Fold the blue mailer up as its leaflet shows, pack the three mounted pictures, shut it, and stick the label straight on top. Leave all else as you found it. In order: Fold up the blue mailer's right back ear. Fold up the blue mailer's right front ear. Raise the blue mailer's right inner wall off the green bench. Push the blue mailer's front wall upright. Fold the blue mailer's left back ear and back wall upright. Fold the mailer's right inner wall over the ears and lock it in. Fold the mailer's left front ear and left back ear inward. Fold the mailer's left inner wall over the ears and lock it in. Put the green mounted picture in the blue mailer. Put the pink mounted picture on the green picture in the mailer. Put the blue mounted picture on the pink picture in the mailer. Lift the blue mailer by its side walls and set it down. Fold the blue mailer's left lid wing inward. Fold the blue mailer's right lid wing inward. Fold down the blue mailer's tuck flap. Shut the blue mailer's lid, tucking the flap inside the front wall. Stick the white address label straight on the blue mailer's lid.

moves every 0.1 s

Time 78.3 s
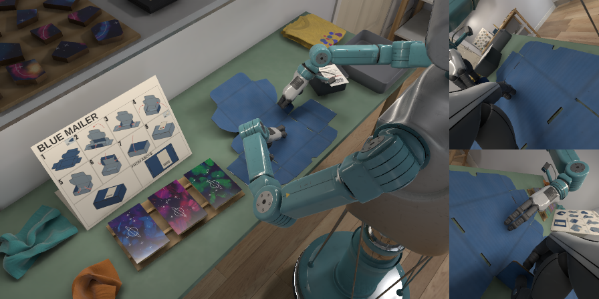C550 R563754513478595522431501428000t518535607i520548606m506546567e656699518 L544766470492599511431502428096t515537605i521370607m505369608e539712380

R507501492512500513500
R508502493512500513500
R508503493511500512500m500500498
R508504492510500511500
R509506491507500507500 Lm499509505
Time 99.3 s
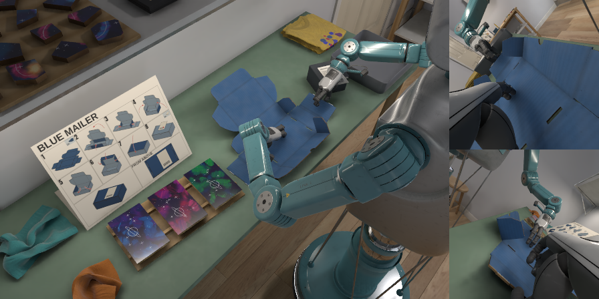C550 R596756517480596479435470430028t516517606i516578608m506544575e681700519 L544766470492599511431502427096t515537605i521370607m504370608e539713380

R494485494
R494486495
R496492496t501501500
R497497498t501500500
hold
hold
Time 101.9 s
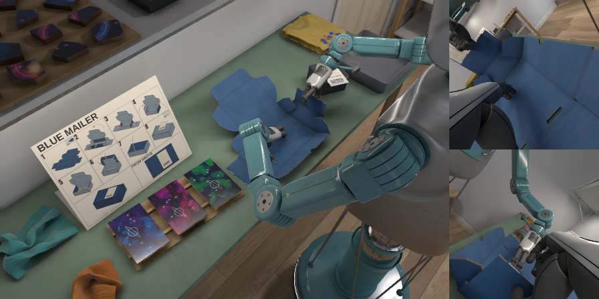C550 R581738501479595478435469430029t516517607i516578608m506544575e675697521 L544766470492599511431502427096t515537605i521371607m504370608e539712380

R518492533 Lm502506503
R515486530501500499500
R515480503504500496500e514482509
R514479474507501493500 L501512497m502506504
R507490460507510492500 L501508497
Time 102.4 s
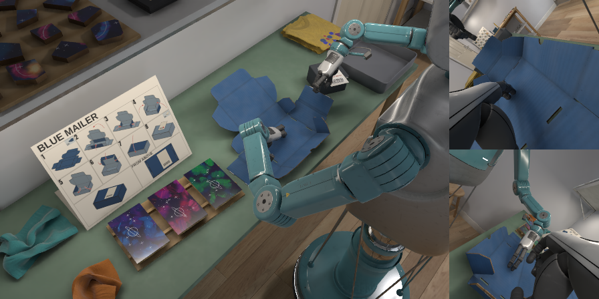C550 R591730506484597483433477429029t516517607i516578608m506544575e682689525 L544766470492599510431502427096t515537605i521370606m504370607e539712380

R498503460504519493500 L500503498i500500501
R493511461502523495500 L500497499499500498500
R491513461502525496500 L499494500499499498500
R491513460502526496500 L495495505498500497500
R491513461502526496500 L491498509496500495500t501497502m499496498
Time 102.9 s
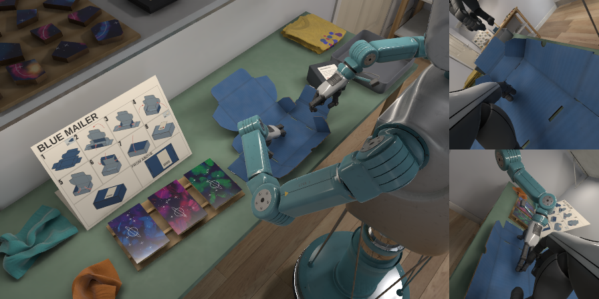C550 R588734485491599495408489461029t516517607i516578608m506544575e681695522 L543764470494600507432501427096t517529612i521370607m506375611e538711381

R490514464502526497500 L489499511495500494500t500501500m498495497
R488516467502527497500 L490500509496500495500t499503498m498495497
R487520471501527498500 L494503505498500497500t498505497
R486524475500527498500 L498506502t498506495
R486526477500527498500 L500507500t499506496
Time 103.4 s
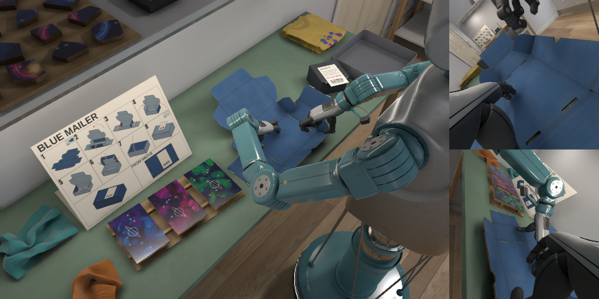C550 R582744468495600500401495509029t516517607i516578608m506544575e668715504 L540765474501600502432502427096t516533609i521370607m504370608e537709390

R486526478501525498500 L500509500t499504496
R487527481502517500500 L499509499t499503498
R488528485502509503500 L499510498t499501498
R488528489502504505500 L499510498t498500500
R489526491502501505500 Lt496500500
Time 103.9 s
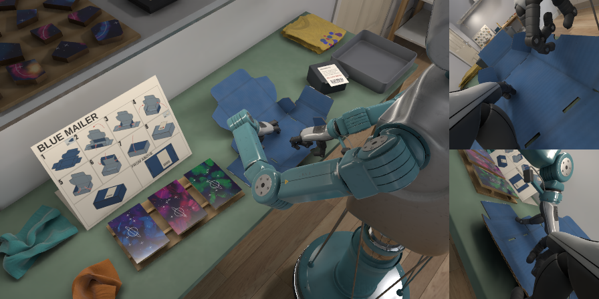C550 R574757459492600503407492536029t516517607i516578608m506544575e662725487 L540766474501600502432502427096t516538605i521370607m504369607e538709390

R493517494 Lt498500500
Lt497499500i500500499m499502502
Lt496499500
Lt497499501
R498501502 Lm499502503
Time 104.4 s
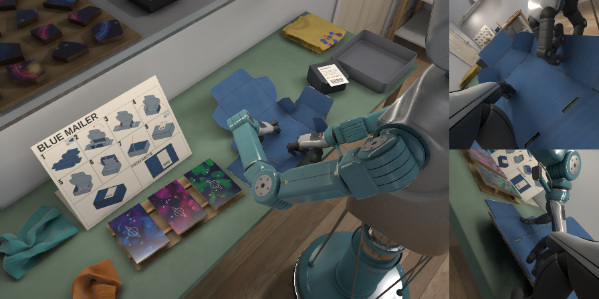C550 R573762457490599504407489536029t516517607i516578608m506544575e662726485 L540766474501600502432502427096t515537605i521370606m504369607e538709390

R493500507 Lt498498502
R488498511e491496507 Lm499503503
R486496513499501498500e487495508 L499510498
R486495513498501496500
R486495513497500493500 Lt497498502m499504503
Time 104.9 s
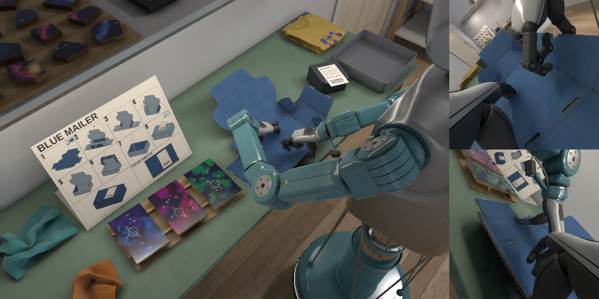C550 R568760462493600503407492537029t516516607i516578608m506544575e657724488 L540766474501600502432502427096t515537605i521370606m504368607e538709390

R486498513497500490500
R487503512496500487500
R488509511495500486500t499501500 Lt498497502
R492512508495500488500
R495513506496500491500t498501500 Lt498497503m499505504
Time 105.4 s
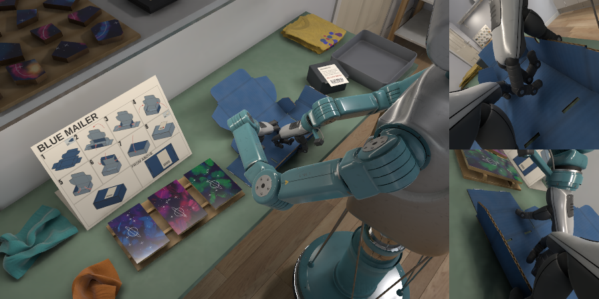C550 R563762466514599495408515536030t517516607i516578608m506544575e646720489 L540766474501600503432502427096t515537605i521370606m504368607e538709390

R497512504
R499513504
R500515503
R500516503t500502499
Lm500506503
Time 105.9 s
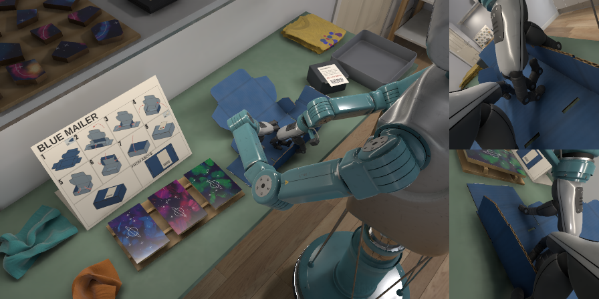C550 R563764467517598494408518536028t515517607i516576607m506544575e645720488 L540766474501600503432502427096t515537605i521370606m504369608e538709390

R501508502500500499500
hold
hold
Rt499500500i499503502 L497492496
L496474495499500499500
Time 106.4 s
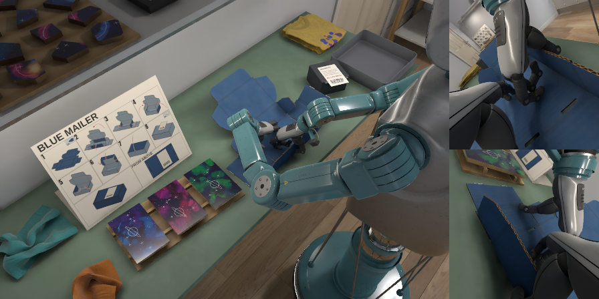C550 R562765467516598494408517536027t516517606i516575606m506544575e645720488 L539763473500600502432501427096t513535607i521370606m504373610e537709390

R501508502i499504502 L495460496500498498500t500499501m500501501
Rt500499500i499505503 L494460495499495497500t501501499m500497498
L488467493496486494500t502502498m500496497
Ri499506503 L484474490494477490500
L482477488494472488500
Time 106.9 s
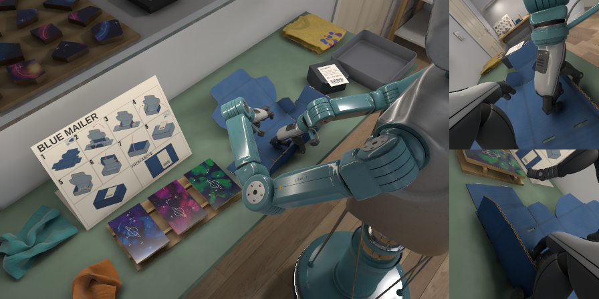C550 R562765467516599494408517536028t516516607i516575607m506544575e645720488 L534745469511599497453503412096t515536606i521370606m504370608e532705383

Ri499507503 L482479487494471488500
L483483489494472487500
Ri498508503 L485488490495473485500
L487495492495474483500
Ri498509503 L489501493496475481500
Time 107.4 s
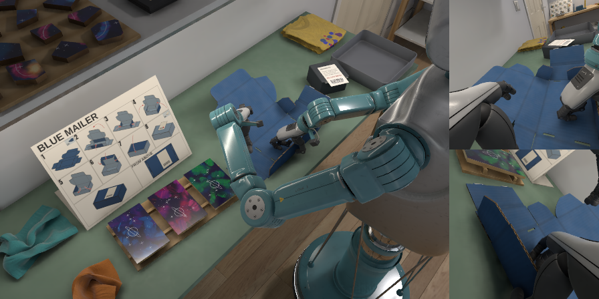C550 R562765467516599494408517536028t516516607i516575607m506544575e645720488 L528738464539592500502499400096t515536606i521370606m504370608e530705374

L491505494497475480500
Ri498509504 L491506493497475481500
Ri498509504 L491506493497475481500
Ri498510504 L491505493497475481500e506505483
L491505493497475480500e506504482
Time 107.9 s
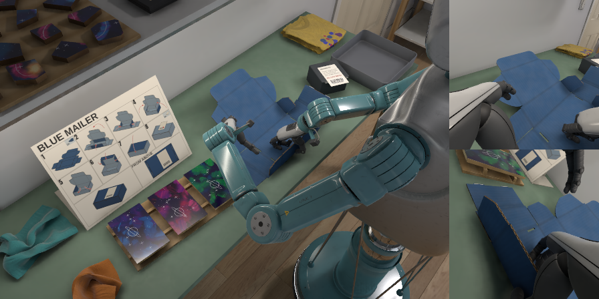C550 R562764467516599494408517536029t516516607i516576607m506544575e645720488 L524739460565573520545484412096t515536606i521370606m504370608e534708365

L492506493497475480500
Ri498511503 L493506493497475481500
Rt501500500 L493507493498477482500
L495517495498484487500
L497528498499491493500
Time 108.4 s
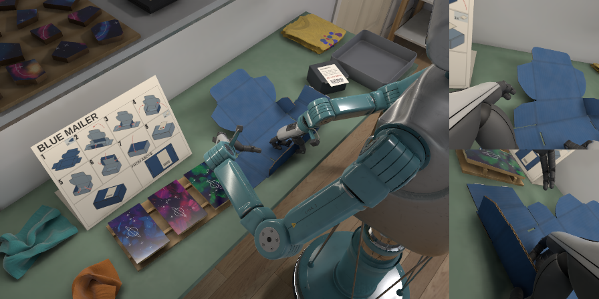C550 R562764467516599494408517536029t517516607i516577607m506544575e645720488 L521744458572554544567464435096t515536606i521370606m504370608e538711358

L499535500
Rt499501500 L501535502
Ri498511504 L510523510
L520508518
L524500520
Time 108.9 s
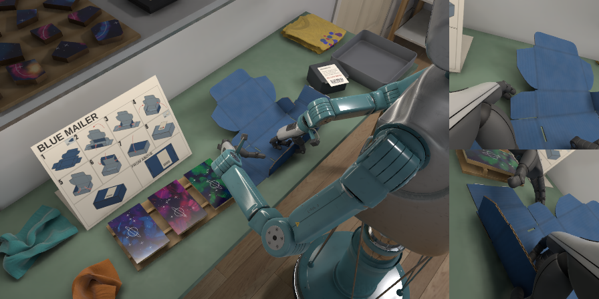C550 R562764467515599494408517536029t516517607i516577607m506544575e645720488 L527755463572553545567463436096t515536606i521370606m504370608e543716361

L525497518
L523496514i500500501m500500501
L523496511
L522497506i500504503
Rt499499500 L520498501i499506505
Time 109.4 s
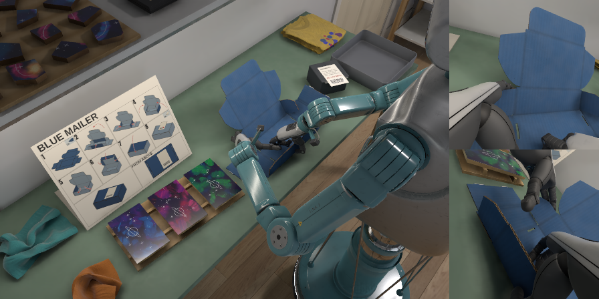C550 R562764467515599494408517536028t516517607i516577607m506544575e645720488 L538752468571554546568464436096t515536606i522366604m504370608e547719362

L520498499499499499500i499507505
Rt500499500i498512504 L521499499499498499500i499507506
L521503498501498502500i499508506
L518506497504497507500i500508506
L515508497506498507500i501509507m500501500
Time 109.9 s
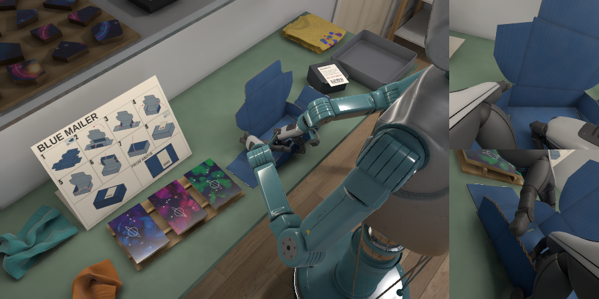C550 R562764467515599494408516536030t516516607i516577607m506544575e645720488 L545752466563557553575472441096t515536606i520367605m504367607e553722357

L510508499506500505500i501509507
L507507500505502505500i501509507m500503501
Rt499501499 L507508500504502505500
L508508500504502505500i502509506m500503502
L508509501504501505500
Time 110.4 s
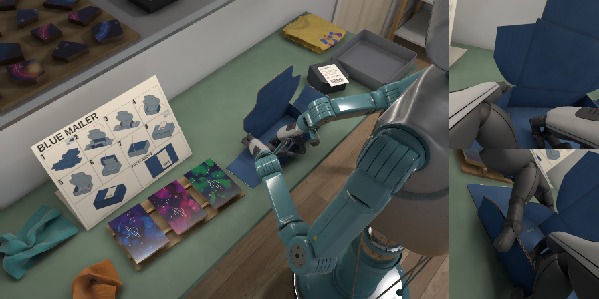C550 R562764467515599494408516536028t516517606i516577607m506544575e645720488 L547754465556557560578485440096t520537605i519370607m504369608e559723352

L507508501503501504500t495499501
Ri498513504 Li504508505
Rt500499500 Lm501503501
L506507502501502502500t491499500
R501508502 Li504507505
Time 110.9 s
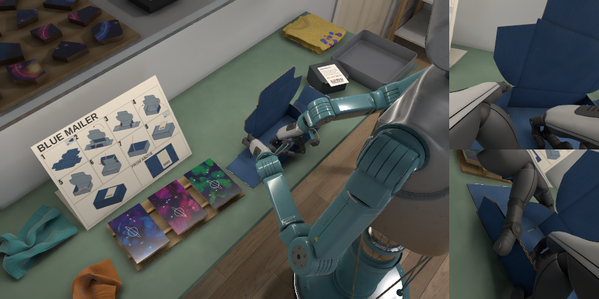C550 R562764467515599494408517536029t516517607i516577607m506544575e645720488 L547755465556557560579487440096t521537606i520371607m504369608e560723352

R502503501 Lt489498500i505507505
R503497500t500499500 Lt488498501
R504492499 Lt487498501m501503502
R503487499i499507501 Lt487497501
R503474500i501497499e494494507 L503508500t487498500i501505503
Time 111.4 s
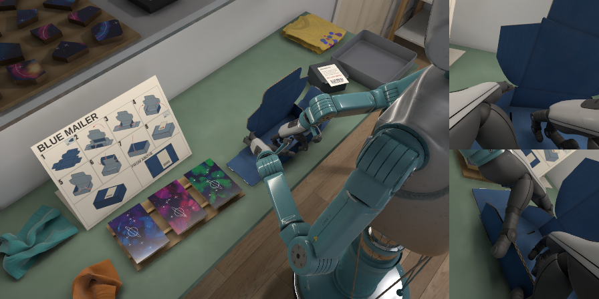C550 R564759466517598494408518536036t516516607i514589611m506544575e645720489 L547754466557557560578487439096t518537606i524373609m505371609e559723352

R503462501i502490497 Lt487498501i500504503m499501501
R506459505499499501500i502489497 Lt487497500i499503502
R510460510499498503500 Li499502502m499500500
R516465519499496506500i500497499 Li498502502
R521469526499494509500 Lt487497501i498502502
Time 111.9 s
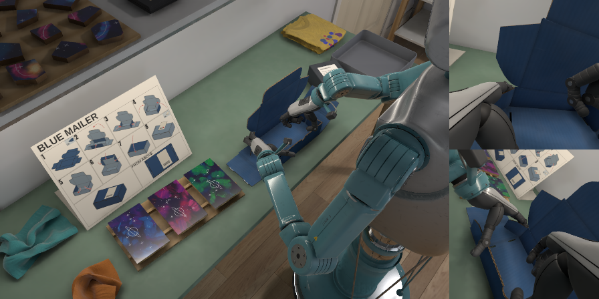C550 R570738472510599493406512532030t516516607i516578608m506544575e646716496 L548754466557557559578487439096t515537605i523371609m504370609e559723352

R524471530498493511500 Li498502501
R524471530498493511500
R524471530498494511500
R522473528498494510500 Li499502501m500500499
R514484518499496506500
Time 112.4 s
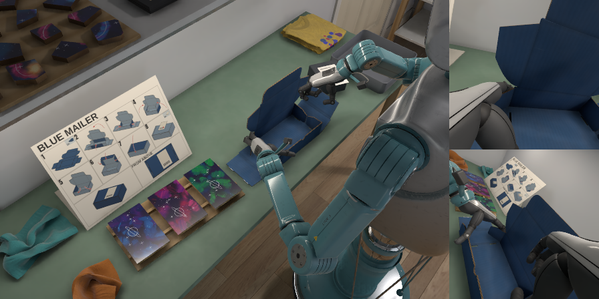C550 R582723487491599491402493520030t516516607i516577608m506544575e669711509 L548754466557557559578487439096t515536606i522371608m504370608e559723352

R505495507 Li499502501
hold
Li499501500
hold
Rt501499504i499503506 Lm500500501
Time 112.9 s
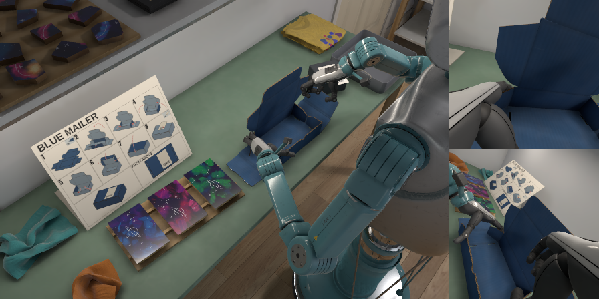C550 R582723487491599491402493520030t516516607i516578608m506544575e671710510 L548754466557557559578486438096t515536606i521371607m504370608e559723352

Rt503492512i498512514 Li499501501
Rt499482516i499521515
Rt499477512i501522509
Rt499481504 Lt487497500
Rt500490499i501505499
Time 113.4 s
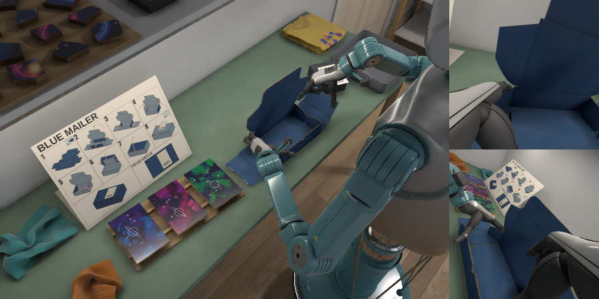C550 R582723487491599491402493520069t516491624i515605624m506544575e671710510 L548754466557557559578486439096t515537606i521370607m504369608e559723352

Rt499496499
hold
Rt499499500 Lt488497500
R500500503500499500500t500508501i500497500
R504499514499497501500t500511501i500492500
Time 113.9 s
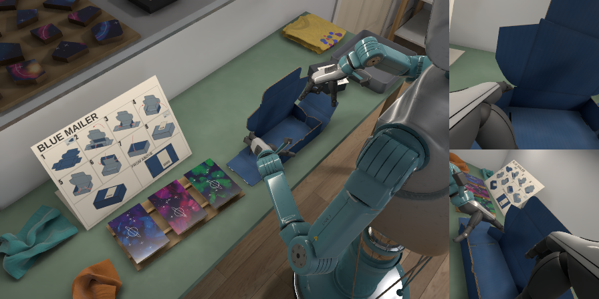C550 R582722488491599490402493518063t515493624i515598626m506544575e671710510 L548754466557557559578486439096t515537605i521370607m504369608e559723352

R509498525498495503500t500512501i500491500
R512498529498494503500t500512500i500493499 Li500501501m501501500
R511498529498494503500t500512500i500492499 Lt489497501
R511500529498494504500t500512500i500489500
R512502529497494504500t500512500i500488500
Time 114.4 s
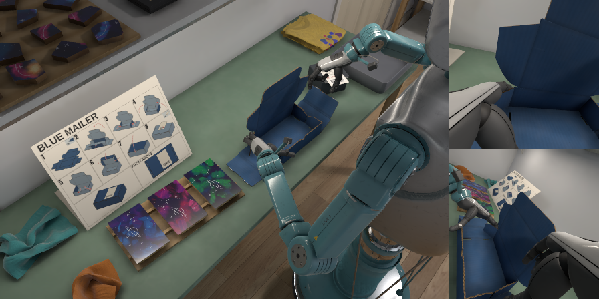C550 R589722503486598485401487508037t515511624i515582626m506544575e686703515 L548754466557557559578486439096t515537606i521370607m504370608e559723352

R512503529497494504500t500501500i500499500 Lt489497501i500502501
R512505529497494505500t500509499i500491499m500500498
R513508528497495505500t499500500i500497500m499500500
R513510527496495505500t500503500i500495500 Lt489497501
R511511524496496505500t500504500i500495500 Li500501501
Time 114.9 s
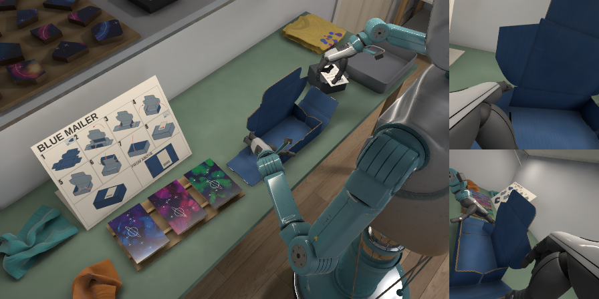C550 R596725517479595477403478499027t515517624i515575625m506544574e698696516 L548754466557557559578486439096t515536606i521370607m505370608e559723352

R510512521497497505500t502517497i502483497m501500497
R508513517497497504500t500503500i500497500m501500500 Lm499500500
R507514514498497503500t500497501i499505501
R504515510498498502500m500500502
R502516505498499501500i499505500
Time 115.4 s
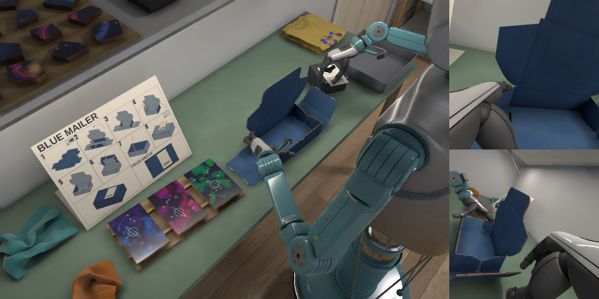C550 R599732524473592472404471496023t515520625i515573626m507544574e700697514 L548754466557557559578486439096t515536606i521370607m504369608e559723352

R501517503499500501500 Lm500501501
R501515502499500501500
R500509501
Li500502502
hold
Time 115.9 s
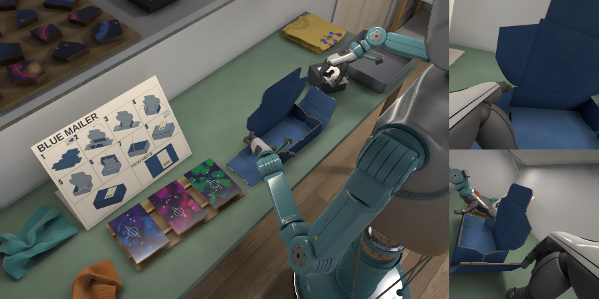C550 R600737525472591470405470496024t515520625i515574625m507544574e700700512 L548754466557557559578486439096t515536606i521370607m504370608e559723352

hold
R500501501 Lm501500500
R501502500
R503506496500502500500 Li501502501
R505509493499504501500
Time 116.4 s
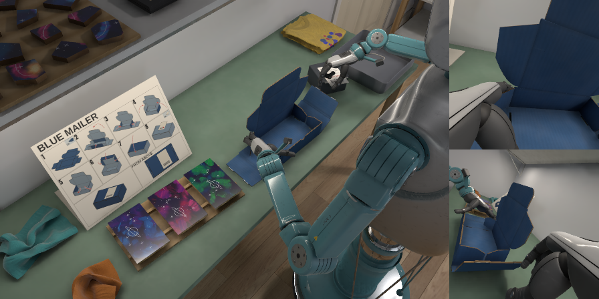C550 R601738524472591471405470498024t515520625i515574625m507544574e701700511 L548754466557557559578486439096t515536606i521370607m504370608e560723352

R507511491499504501500
R506512491499503501500e512498494 Li500502501
R501512492500502500500e505501496 Lm499500500
R496511494e498505497
R493511494
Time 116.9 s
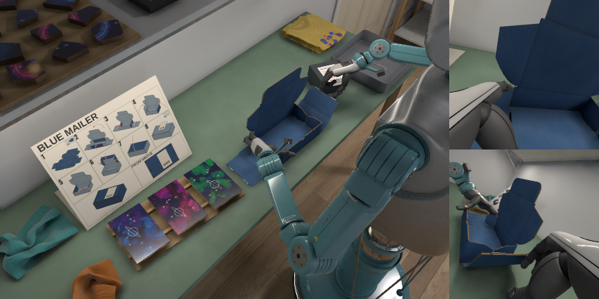C550 R602744519470591472405469502024t515520625i515574625m507544574e704701508 L548754466557557559578486439096t515536606i522371607m504369608e560723352

R492509494
R490503490
R488496487501499500500 Li499501501
R487492485502497500500
R488491485502496500500
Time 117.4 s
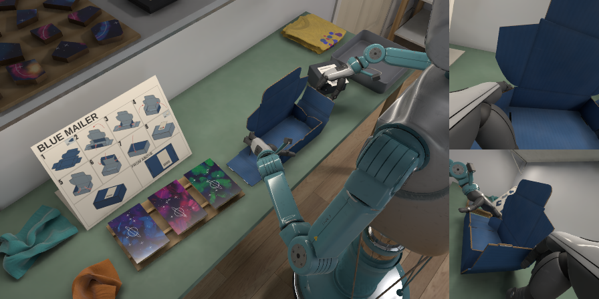C550 R596743513470591472405469499024t515520625i515574625m507544574e701704508 L548754466557557559578486439096t515536606i521370607m504369608e559723352

R488491485503493500500
R487492485505490500500 Lt489497500
R486493486507487500500 Li500502501
R486493487508486500500
R487494488508485499500
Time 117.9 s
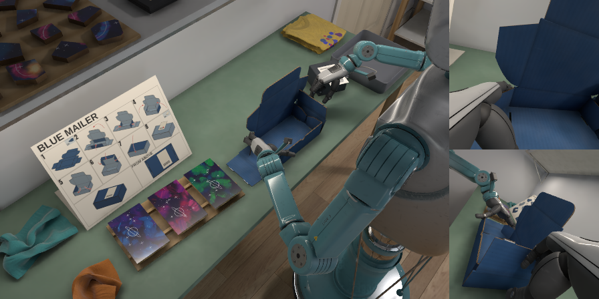C550 R589739506476595478408471475024t515520625i515574625m507544574e693705511 L548754466557557559578486439096t515537605i521370607m504369608e559723352

R486495488508484499500
R486497490508484498500 Lt489496501
R486498491508485497500 Lm501501500
R486499491508485497500i501501501 Lt489496502
R486501491508485497500
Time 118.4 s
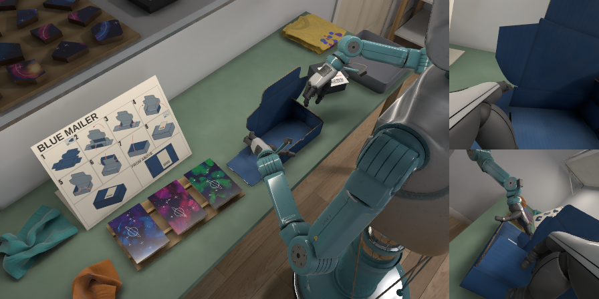C550 R583738501486598487418481446023t515520625i516572625m507544574e679705515 L548754466557557559578486439096t515537606i521370607m504369608e559723352

R486503489508486495500 Lt490496502
R485507489509488493500i500503500
R487513491509491491500i500504500 Li500502502
R490517494508495492500i499505500
R495520498505498495500i499505500
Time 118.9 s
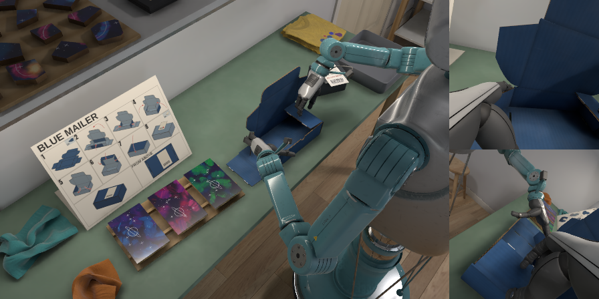C550 R577744497500600500427500431024t515520625i516573625m506544574e663704515 L548754466557557559578486439096t515537606i521370607m504370608e559723352

R500521503501499499500i499505500
R504522506497500503500
R507521508494501506500
R510519510491500509500 Lm500501501
R510515511491500510500i500499501 Lt489496501
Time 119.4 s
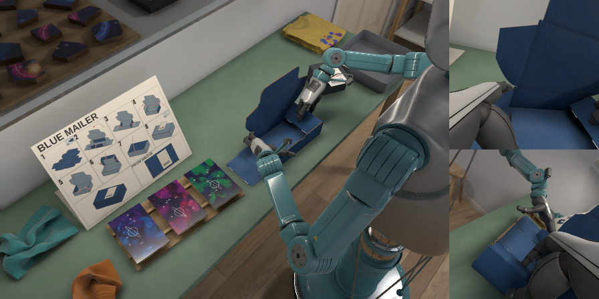C550 R580753500490599491429486431027t515519625i515580625m506544574e668708513 L548754466557557559578486439096t516537606i521370607m504369608e559723352

R507510508494501506500
Ri500495500 Li501503502m500501501
Ri500495500
Ri500494499
R501504502501500499500t500504500i501498500 Lt489495502
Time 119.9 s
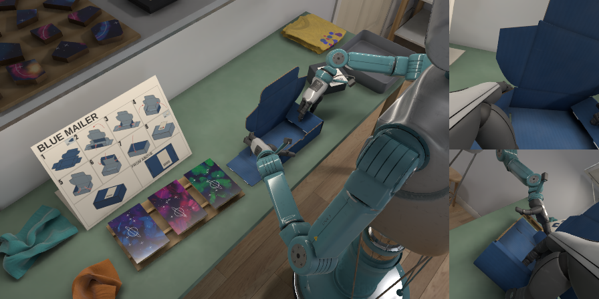C550 R580754500486598487429481432026t515520625i515578626m507544573e671709512 L548754466557557559578486439096t515537606i521370607m504369608e560723353

R501503501505500495500t500506499i501493499m500500501
R500501500509500490500t500507499i501490499m500500499 Li501503502m500501500
R499500499511500488500t500505499m500500498
R499499499511501488500t500503499i501491499 Li501504502
R499498499511501489500t500503499i501492499
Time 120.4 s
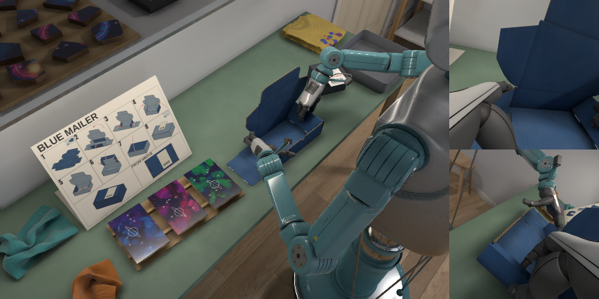C550 R580754500504600504428505431016t516527623i515574625m507544572e666706514 L548754466557557559578486439096t515537606i522371607m504370608e560723352

R499498500511500489500i501492499m500500499
R499499500511500488500t500502500
R498501500511500488500 Lt489495503
R498502500511500489500t500502500i500493499
R499503501511501489500t500502500i500493499 Li499502502
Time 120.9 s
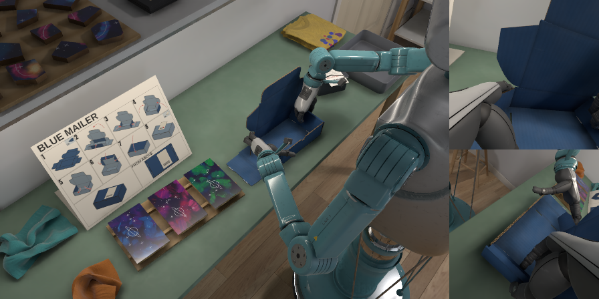C550 R580753500524594523432533435012t516530623i515570625m507544571e655704514 L548754466557557559578486439096t515536606i522371607m504370608e559723352

R499503501510501490500t499494501i499498500m500500504 Lt488495502
R499504500508500492500m500499503
R499505501m500500502
R500506501501500498500m500500501
hold
